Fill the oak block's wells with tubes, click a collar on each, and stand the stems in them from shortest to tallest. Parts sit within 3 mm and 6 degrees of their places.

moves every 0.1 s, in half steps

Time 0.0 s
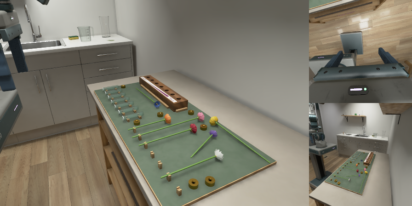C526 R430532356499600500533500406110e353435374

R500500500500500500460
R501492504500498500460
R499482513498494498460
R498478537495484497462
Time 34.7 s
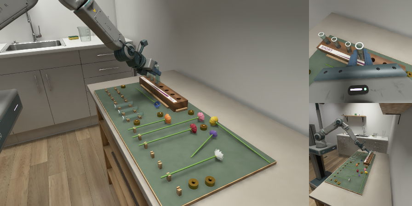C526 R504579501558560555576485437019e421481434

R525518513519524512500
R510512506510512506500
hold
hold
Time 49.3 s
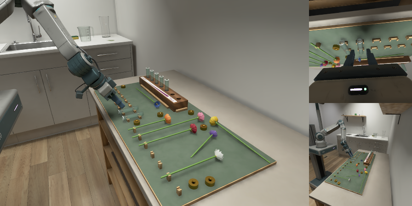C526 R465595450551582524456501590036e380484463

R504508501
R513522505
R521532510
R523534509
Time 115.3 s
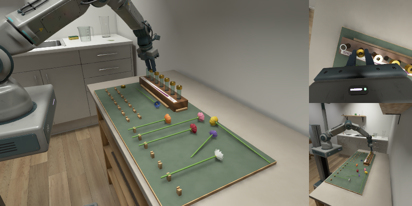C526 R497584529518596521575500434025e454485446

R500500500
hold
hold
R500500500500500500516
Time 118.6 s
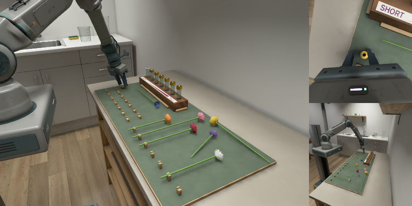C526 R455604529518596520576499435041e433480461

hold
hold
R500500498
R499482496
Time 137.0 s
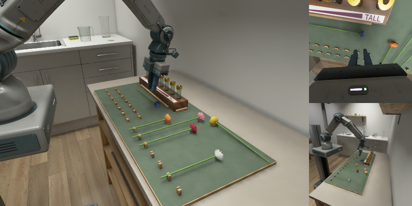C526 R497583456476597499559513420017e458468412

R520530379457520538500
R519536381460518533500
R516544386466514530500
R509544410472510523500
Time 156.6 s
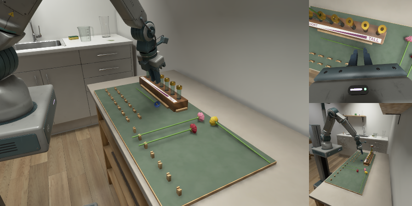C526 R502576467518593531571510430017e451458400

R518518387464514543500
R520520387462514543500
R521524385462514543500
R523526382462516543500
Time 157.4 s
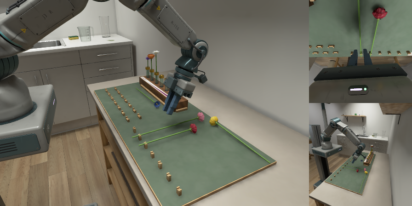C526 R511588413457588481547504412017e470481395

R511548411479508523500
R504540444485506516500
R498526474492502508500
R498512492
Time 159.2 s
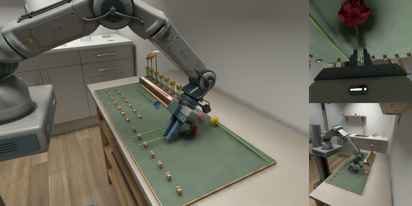C526 R510604401448581474544500410017e478497394

hold
hold
hold
R500492500
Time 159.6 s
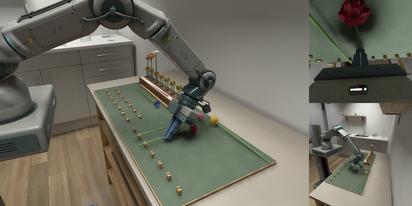C526 R510604401448581474544500410003e478497394

R500480502502500500500
R501462512505498495500e487466489
R498442529510496488500
R499426549516494480500
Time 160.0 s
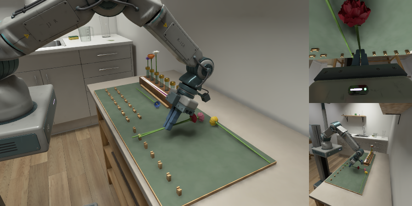C526 R510594406454586478546502411003e475490393

R498420574523492474500
R500420590528490471500
R499426598531488466500
R498432603533488462500
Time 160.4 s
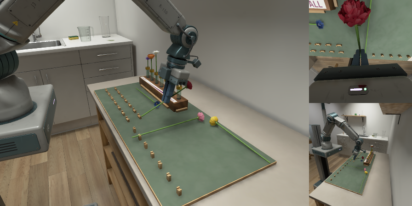C526 R510578425477597494554508417003e463471392

R499434607536486459500
R500438609538486459500
R500444609538486459500e450454489
R500448611538486459500e459466491
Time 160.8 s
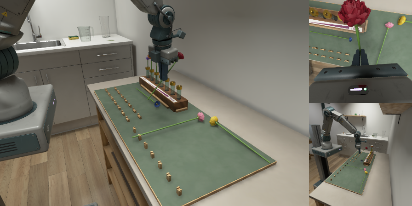C526 R510565449507598520566511425003e451457392

R501450613538486459500
R501454615536486459500
R501458616536486459500
R500462619534486462500
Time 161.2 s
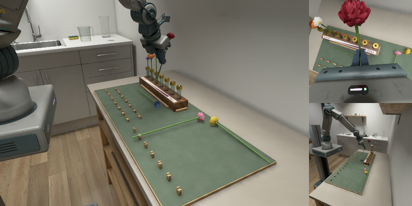C526 R510555474531583547576508436003e445453393

R498466621533486464500
R500474621529488467500
R499488617524492472500
R499502595520494479500
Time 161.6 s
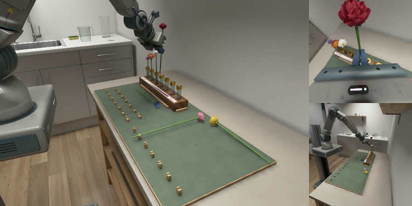C526 R509550499543563564582502443003e445454406

R501514559513496485500
R504518526507498492500
hold
hold
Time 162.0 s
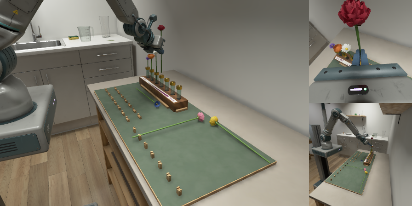C526 R510553505545558568583501444003e447457413

hold
hold
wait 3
R502508500500500498509
R502518500
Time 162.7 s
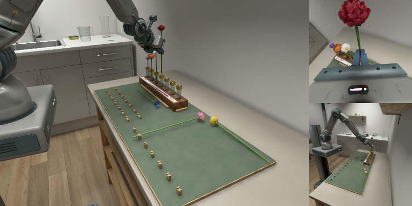C526 R510553504545558568583501444003e447457413

R500528500
R500532500
R500544500
R500556500
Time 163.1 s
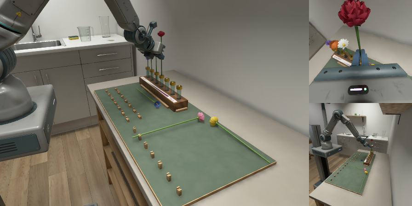C526 R510559504546558568583500444004e450461416

R500564500
R500562500
R500554498
R500542498
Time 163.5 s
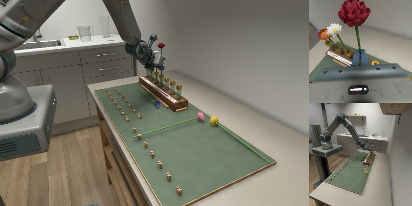C526 R510574504546558568583500444004e456468420

R500528500
R500516500
hold
hold
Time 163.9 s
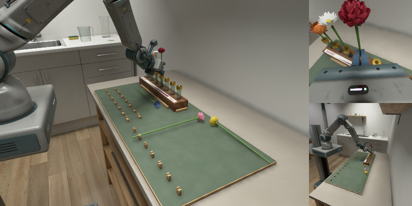C526 R510578504546558567583500444004e458471421

R500500500
hold
R500500500500498500513
hold
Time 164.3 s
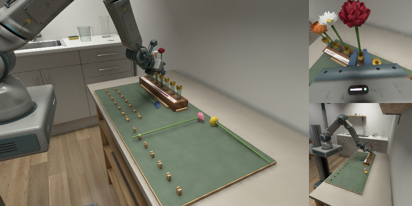C526 R510578504545558568583500445017e458471421

hold
hold
R498498498
R493494489
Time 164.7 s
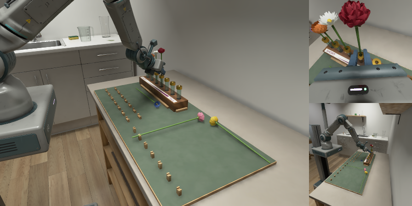C526 R510578504545558568583500445017e458471421

R489488478
R487482452494496499500
R494480426484492502500
R514484405476488501500
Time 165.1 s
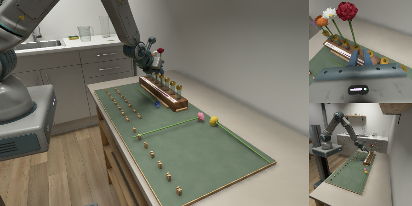C526 R507575494543562566585497447017e455465414

R534494396470484503500
R549504399464480504500
R556508403462478502500
R559508407459478501500
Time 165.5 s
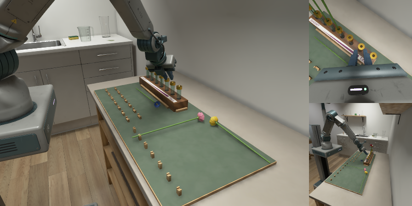C526 R518575470532579552592486464017e459466393

R559510407458478503500
R560512409456476504500
R564516408454474504500
R567518405449474503500
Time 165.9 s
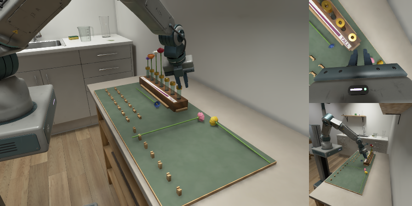C526 R532578450523593528597480488017e465475380

R568520403448472504500
R570520402448472504500
R574524401447472502500
R574526401447472502500
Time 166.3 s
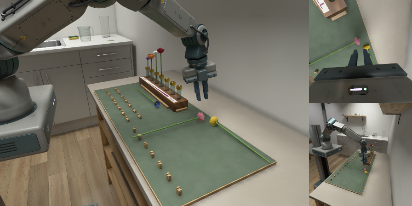C526 R548582429518598495597483517017e471484385

R575528403449474501500
R577532403451474501500
R575536405455476502500
R570542411461480500500
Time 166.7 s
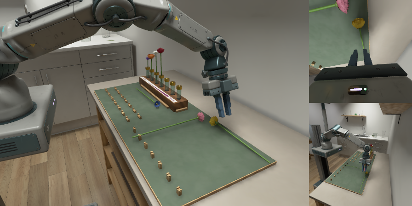C526 R564590408520592466592495538017e478498393

R564544420467482499500
R547540444477488499500
R526532468485492499500
R512518489
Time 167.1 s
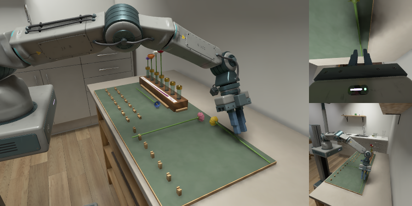C526 R572597397522586455589501546017e482512396

hold
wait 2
R500500500
hold
R500508498e503508493
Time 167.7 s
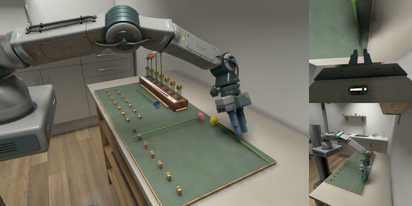C526 R572598397523586454588501547017e482513397

R503520493
R504530491
R505532493
R503526495
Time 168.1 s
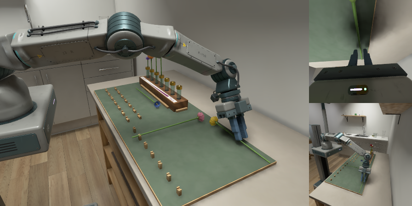C526 R573603396523586454589501546017e483517396

R503516495
R502510498
hold
hold
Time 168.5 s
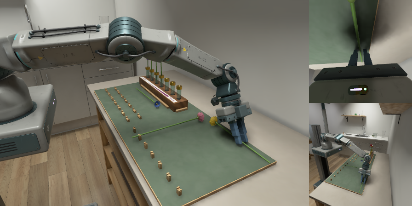C526 R573606395523586454589501547017e483520396

hold
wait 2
R498498500
hold
hold
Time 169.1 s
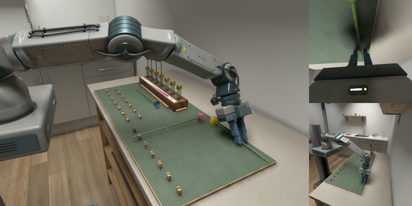C526 R573606395523586454589501547017e483519396

hold
R500500500500500500483
hold
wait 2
R500498500
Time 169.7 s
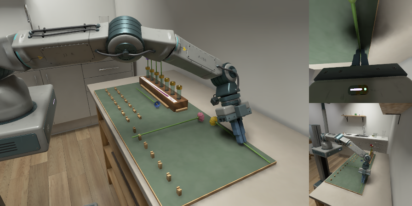C526 R573606395523586454589501547003e483519396

R498486500
R497470505504502499500
R488446519512508499500
R474428541520512500500
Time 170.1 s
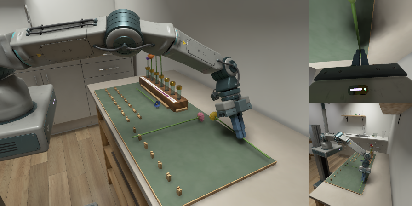C526 R572601396523587456589499545003e482513395

R459416564531516499500
R448414581541522499500e474412465
R443418593547526498500e470418459
R440424597551528499500
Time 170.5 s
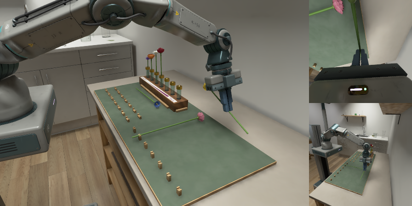C526 R564584411520595475594488531003e477494388

R439430602553528498500
R437434604557530498500
R436440607559530497500
R436442607559530499500
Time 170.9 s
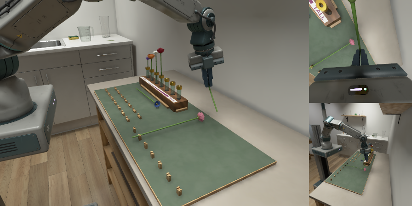C526 R549567435521597514598479500003e468479380

R436446609557532500500e463456463
R436450609557532498500
R434456609555528498500
R434458609553526498500
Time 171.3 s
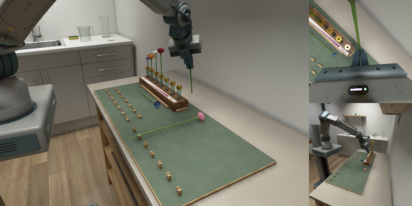C526 R537557455529586542594482472003e460469376

R437464610549526497500
R436470609544524496500
R437482604538520498500
R443494593533516499500
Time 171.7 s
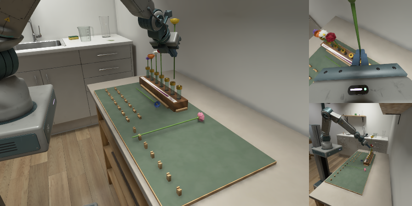C526 R521550481541565564586495450003e453460387

R461506566522512499500
R480514537512506499500
R491512514504502499500
hold
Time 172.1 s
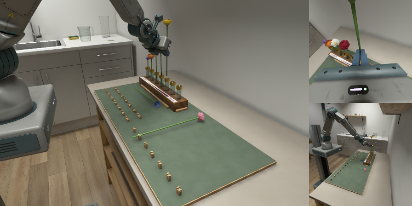C526 R515552491545558568583501444003e451458398

hold
R500500500500500500500
R502502500500500500509
R500508500
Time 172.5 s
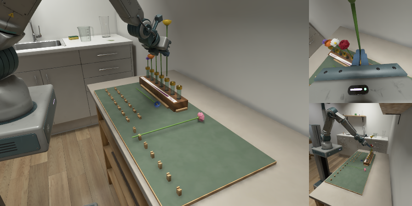C526 R515552491545558568583501444004e451458398

R500516500502500500500
R500524500
R500532500
R500546500
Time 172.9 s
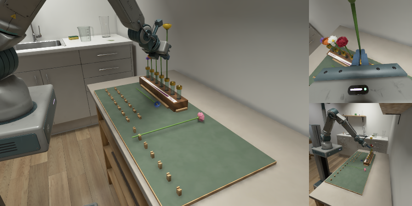C526 R515556491545557568583501444004e454461399

R500558500
R500564500
R500562498
R498552500
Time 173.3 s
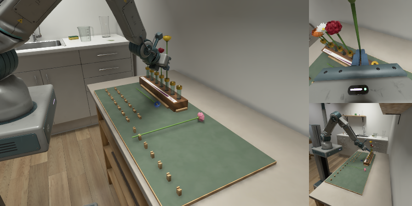C526 R515570491545557569583501444004e460468403

R500542500
R500528500
R500516498
R500506498
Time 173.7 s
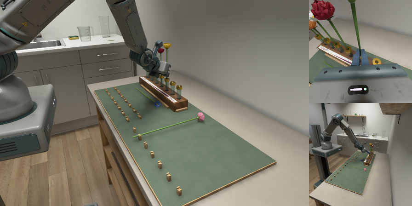C526 R515577491545557568583501444004e463472405

R500502500
hold
hold
R500498500500500500513
hold
